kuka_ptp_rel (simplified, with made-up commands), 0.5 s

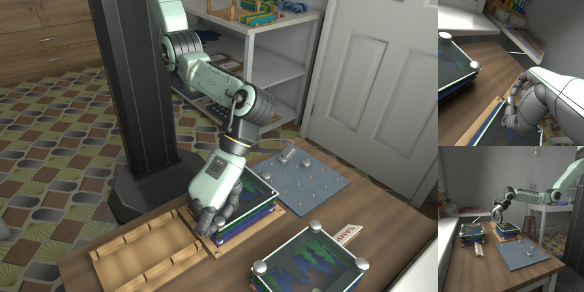R joints 5 35 62 -35 -84 72, 733 -164 789, 0 0 -100, 23 -97 0, 13, tips 22 34 128, 26 79 131, 8 53 84, -13 51 74. Torso joints 614. Base. Camera 1057 -388 1304, -65 45 -61, 57 82 1

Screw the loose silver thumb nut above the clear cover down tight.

PTP_REL {A1 -0.01, A2 0.02, A3 -0.05, A4 -0.01, A5 0.01, A6 0.02}
GRIP(0.0)
SET_thumb({thumb_x -7.4, thumb_y 9.2, thumb_z -0.4})
SET_index({index_x 6.2, index_y -11.5, index_z -1.3})
